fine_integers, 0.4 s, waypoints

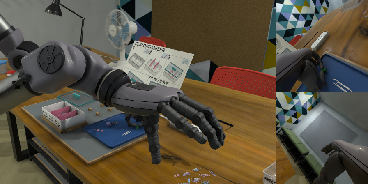R 691 -244 335, 47 -31 -83, 79 -27 55, 96, tips 15 -12 123, 26 105 124, 5 106 125, -16 106 122, -40 102 103. L 579 403 18, 0 0 -100, -94 -35 0, 0, tips 15 -36 107, 22 -55 108, 5 -44 71, -11 -40 63, -27 -38 57. Base. Camera 636 -648 589, -5 93 -37, 100 5 0
69132,-24396,33539,21194,14515,2973,9600,1503,-1204,12307,2592,10542,12444,500,10633,12532,-1610,10618,12174,-3972,10202,10319,57887,40270,1758,25805,-17891,1,0,1547,-3623,10708,2159,-5477,10850,500,-4354,7125,-1140,-4038,6298,-2710,-3766,5685,0,0,0

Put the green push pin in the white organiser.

69141,-24371,33533,21193,14514,2974,9600,1499,-1201,12307,2591,10539,12445,500,10631,12533,-1610,10615,12175,-3972,10200,10320,57867,40243,3632,25804,-17894,6,52,1673,-4027,10654,2154,-5043,10706,500,-4361,6626,-1142,-4042,5901,-2713,-3767,5378,3,-3,0
